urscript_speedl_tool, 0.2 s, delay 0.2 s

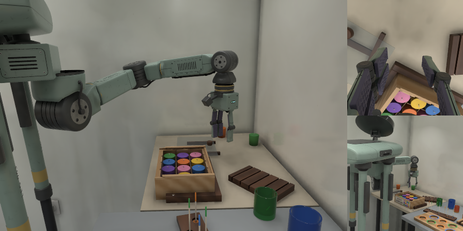R 162 285 782, 0 100 -1, 51 0 -86, 51. Base. Camera 386, -1 26 97, 100 4 0

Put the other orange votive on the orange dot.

speedl(in_tool([0.215, -0.179, 0.007, -0.01, 0.01, -0.54]), a=5)
rq_move(146)
set_base([0.000, 0.000, 0.00])
